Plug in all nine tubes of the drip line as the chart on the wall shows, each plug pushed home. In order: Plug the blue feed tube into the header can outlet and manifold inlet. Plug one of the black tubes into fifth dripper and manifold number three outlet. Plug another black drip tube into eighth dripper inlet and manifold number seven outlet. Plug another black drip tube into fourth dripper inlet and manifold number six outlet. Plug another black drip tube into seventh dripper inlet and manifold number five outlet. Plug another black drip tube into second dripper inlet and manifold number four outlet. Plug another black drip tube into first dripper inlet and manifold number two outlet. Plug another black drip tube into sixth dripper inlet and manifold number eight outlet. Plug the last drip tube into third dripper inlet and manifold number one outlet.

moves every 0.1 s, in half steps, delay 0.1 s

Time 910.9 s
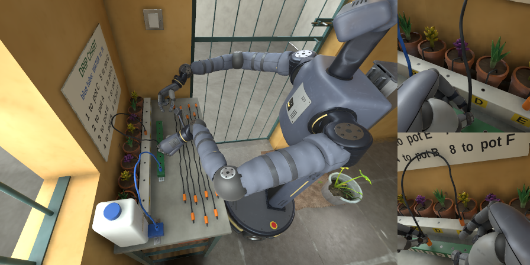C549 R470648415508565425401500489008t515530624i515564625m506543574r490540566l479539560e563617488 L464670376450577540563501578000t515461624i516445626m506456565r490459558l479460553e528613304

L502528499m500499498r499499499l500499499
R497502500 L503536498r499499499l500499499e508528501
L503544498499500496500e510532500
L502548496
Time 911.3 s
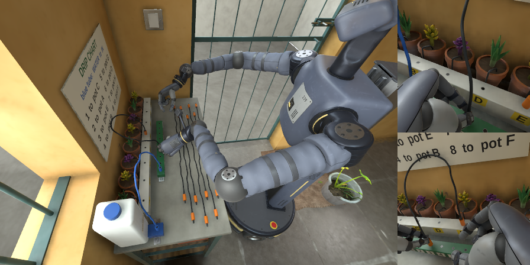C549 R470648415508565425401500489008t515530624i515564625m506543574r490540566l479539560e563617488 L465672376449576540563501578000t515461624i516445626m506455563r490458557l478459551e529616304

L502546499
hold
L500534500
L498516501
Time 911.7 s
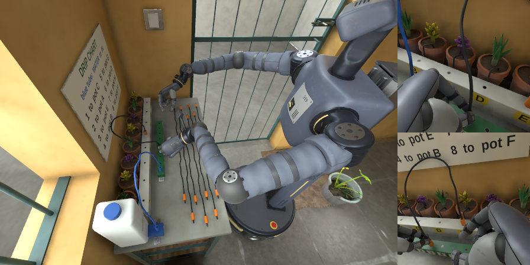C549 R471648415508565425401500489008t515530624i515564625m506543574r490540566l479539560e563617488 L465673376448575541563501578000t517461624i516446626m506455563r490458556l478459551e530618304

L497502502
L497494502
L497492502
hold
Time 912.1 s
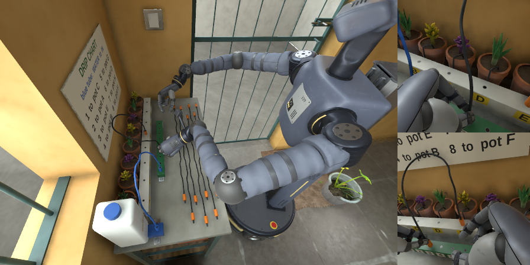C549 R470648415508565425401500489008t515530624i515564625m506543574r490540566l479539560e563617488 L465672376450577540563500578000t517461624i516446626m506455563r490458556l478459551e530617303

hold
hold
L500500500t502470486r500499499
L500504500t501479491i505524489m500500502r500500501l500500501
L500502500t499495497i501506496m500501504r500502506l501501503
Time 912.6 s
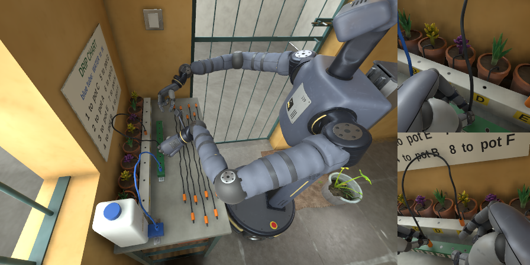C549 R470648415508565425401500489008t515530624i515564625m506543574r490540566l479539560e563617488 L465672376450577540563500578000t517461624i516446626m506455563r490457556l478459551e530617303

L502498499t498507500i499493499m500502508l501502507
R500500507508500501500 L505486497t498509500i499491499m500501506r500501507l500501504
R502498516518500502500 L510472493t498509501i499491500e498480487
R504494527527498503500 L520458486t499505500i499495500m500500502r500500502l500500502
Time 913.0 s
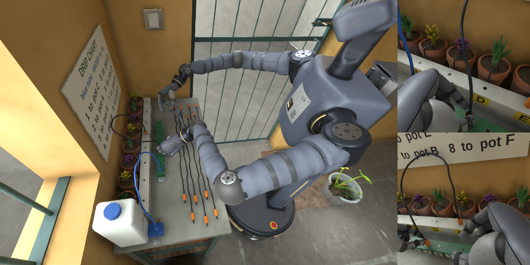C549 R469648417508569428401500489008t515530624i515564625m506543574r490540566l479539560e563616489 L466670375450577540563500578005t515468624i515439625m507457571r490460564l478460557e530617302

R505496535531498505500 L525452480499500498500t500501500i500499500m500500502r500500502
R506496540532500504500 L525448477492504496500i500501500m500500502
R504498541532500504500 L527448476483508490500m500500502l501500501
R503498539532498504500 L527448476475510486500e497454482
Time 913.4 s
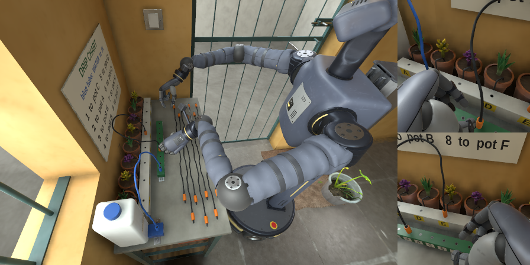C549 R470648425506583445401499489008t515530624i515564625m506543574r490540566l479539560e563608492 L471660371453580538564502577009t515470624i515436625m507457573r490460566l478460559e530611297

R505498538532498504500 L526452474471512484500e496450488
R505498538532500504500 L527456469471512484500e500454486
R505502538532500504500 L528462463470512482500e503456480
R505504535531498505500 L527470459470512482500e505460482
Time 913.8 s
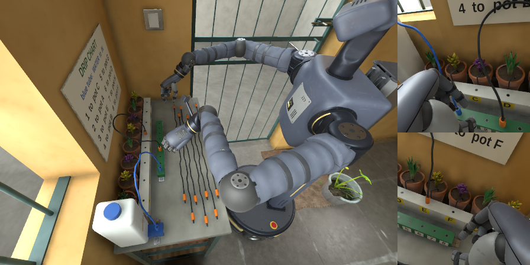C549 R471648435503594467401499488008t515530624i515564625m506543574r490540566l479539560e564602494 L478650364466591523571509569008t515470624i515437625m507457574r490460566l479460559e530601293

R504506537531498505500 L527476454470512482500
R505514535531500502500e498482501 L527484452470512482500
R504514534532500504500e497480500 L526492450470512485500
R505520531532500504500e500490500 L525502448470512485500
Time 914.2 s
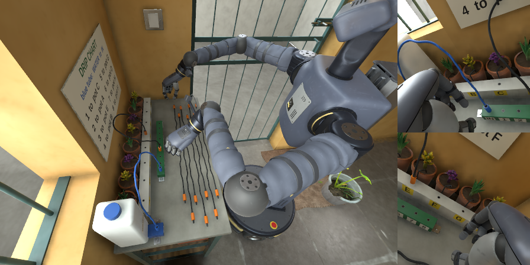C549 R472651443500599490401499487008t515530624i515564625m506543574r490540566l479539560e564598495 L484645353480598504579514560008t515470624i515437625m507457574r490460566l479460559e531593288

R504524529532500504500e499494498 L522510448470512482500
R502530528532498504500 L520520452470512482500
R503532525532498504500 L517530454470512482500
R505534521532500504500 L516538460470512482500
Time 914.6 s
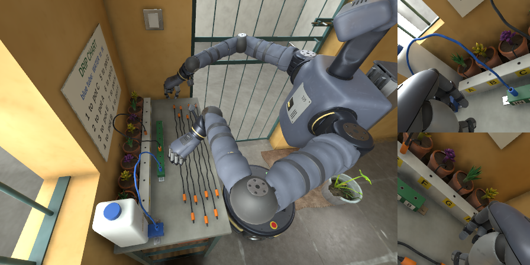C549 R473656451497599515401499486008t515530624i515564625m506543574r490540566l479539560e564596494 L489649341492598483586516548008t515470624i515437625m507457574r490460566l479460559e534590284

R503538518532500504500 L516544464471512484500
R503540515532498504500 L514550471471514484500
R502542513532498504500 L510556476470514482500e491510519
R503542510531500505500 L508560480468512483500e485514530
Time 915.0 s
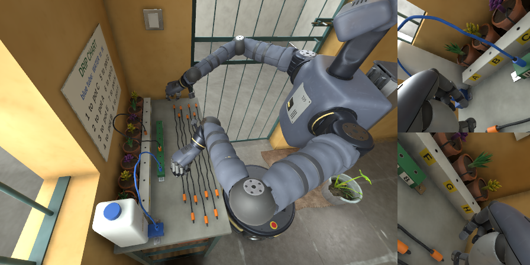C549 R473664456493592538401499485008t515530624i515564625m506543574r490540566l479539560e561598492 L493659333502592462592513536008t515470624i515437625m507457574r490460566l479460559e534593284

R501544509531500505500 L506560484470512485500e484522533
R503542508532500504500 L506558488471512484500e484522536
R502538506532500504500e477514467 L506554491471512484500
R501532504532498504500e480514468 L504546492471512484500
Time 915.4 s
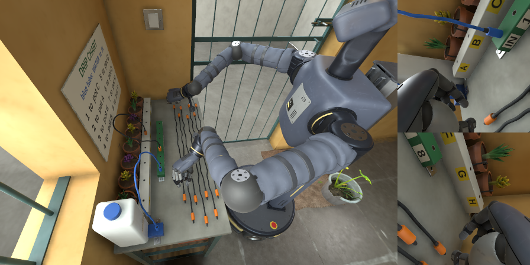C549 R474673459490580559401499485008t515530624i515564625m506543574r490540566l479539560e557603487 L494671329508580441597508525008t515470624i515437625m507457574r490460566l479460559e530596291

R502526503530498504500e484520470 L504536495471512484500
R504520502525500504500e487518475 L503526498476510487500
R502510499520500503500e485508476 L503516500483508490500
R500504500511500502500e494506487 L500506500491506494500
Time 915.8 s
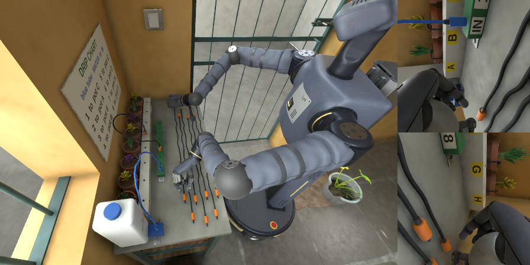C549 R474678460487566574401500484008t515530624i515564625m506543574r490540566l479539560e554606480 L495678327511566426599501516008t515470624i515437625m507457574r490460566l479460559e527600300

hold
L502500499500500500500
hold
R500500500 L500502500
R500504500 L501512492500502500500
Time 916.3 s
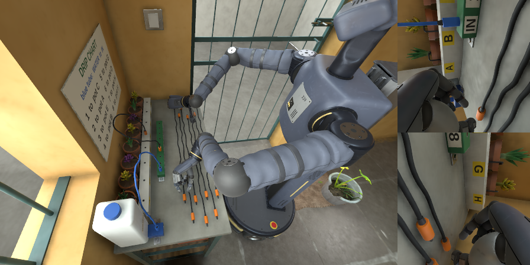C549 R474678460487564576401499484008t515530624i515564625m506543574r490540566l479539560e553607478 L495678327511564424599500514008t515470624i515437625m507457574r490460566l479460559e527601302

R500508500 L504522485
R500510500 L504522488500502500500
R500510500502502499500 L499516496
R500510500 L494508499
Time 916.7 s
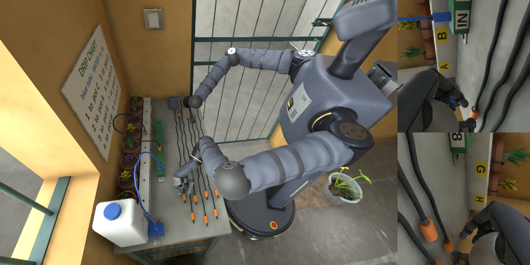C549 R474680460487564576401499484008t515530624i515564625m506543574r490540566l479539560e553608478 L496682325510564424599500513008t515470624i515437625m507457574r490460566l479460559e527603301

R500512500 L496504501
R501516502 L497506500
R503518500 L500510500
R500516500 L500508500
